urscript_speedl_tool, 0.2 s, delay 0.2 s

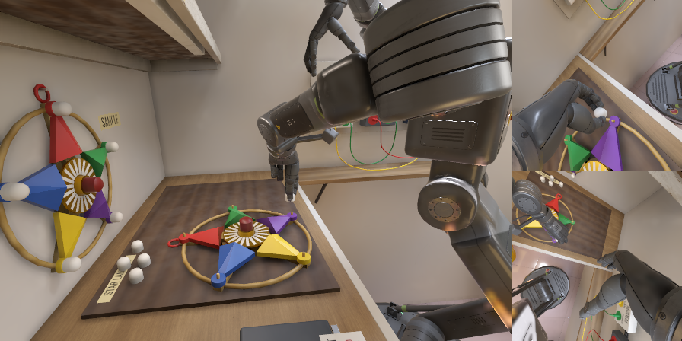R 215 -61 740, 40 91 -7, -89 40 23, 96, tips 15 -12 123, 21 106 124, 4 106 125, -13 107 122, -28 104 102. L 81 266 607, 0 100 0, -20 0 -98, 17, tips 16 -29 125, 24 -60 125, 6 -61 126, -10 -41 57, -22 -41 52. Base. Camera 1211, -1 31 95, 100 4 0

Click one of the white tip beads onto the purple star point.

speedl(in_tool([-0.001, 0.003, -0.001, 0.00, 0.00, 0.00]), a=5) # right
rq_move(0) # right
set_thumb([0.000, 0.000, 0.000]) # right
set_index([0.000, 0.000, 0.000]) # right
set_middle([0.000, 0.000, 0.000]) # right
set_ring([0.000, 0.000, 0.000]) # right
set_little([0.000, 0.000, 0.000]) # right
speedl(in_tool([0.000, 0.008, 0.034, -0.01, 0.01, -0.05]), a=5) # left
rq_move(251) # left
set_thumb([0.000, 0.000, 0.000]) # left
set_index([0.000, 0.000, 0.000]) # left
set_middle([0.000, 0.000, 0.000]) # left
set_ring([0.000, 0.000, 0.000]) # left
set_little([0.000, 0.000, 0.000]) # left
set_base([0.000, 0.000, 0.00])
